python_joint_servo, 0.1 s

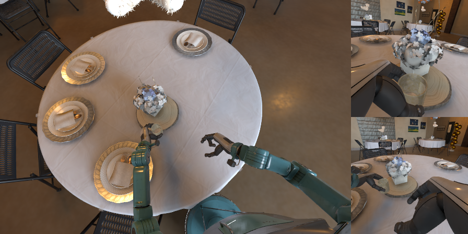R joints 40 13 -50 123 18 -81 79, 441 61 225, 0 63 -78, 100 0 0, 30, tips 15 16 125, 15 78 126, 6 43 74. L joints 27 27 -11 85 -140 44 -131, 621 264 107, 33 -64 -69, -89 -46 1, 48, tips 15 -16 124, 21 -79 125, 4 -80 125. Torso joints 306. Camera 278 218 951, 43 -8 -90, -22 -98 -2
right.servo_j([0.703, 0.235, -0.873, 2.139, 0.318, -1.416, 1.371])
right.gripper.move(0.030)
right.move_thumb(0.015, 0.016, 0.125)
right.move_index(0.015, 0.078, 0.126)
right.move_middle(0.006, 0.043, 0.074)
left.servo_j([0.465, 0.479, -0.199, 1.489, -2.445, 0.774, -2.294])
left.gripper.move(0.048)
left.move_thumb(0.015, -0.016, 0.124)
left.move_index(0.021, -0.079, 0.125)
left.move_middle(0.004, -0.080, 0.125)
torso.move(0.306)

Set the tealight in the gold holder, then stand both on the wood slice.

right.servo_j([0.703, 0.235, -0.873, 2.139, 0.319, -1.416, 1.370])
right.move_thumb(0.015, 0.015, 0.125)
right.move_index(0.015, 0.079, 0.126)
left.servo_j([0.562, 0.415, -0.195, 1.304, -2.525, 0.707, -2.276])
left.gripper.move(0.033)
left.move_thumb(0.016, -0.028, 0.122)
left.move_index(0.021, -0.071, 0.124)
left.move_middle(0.004, -0.075, 0.124)
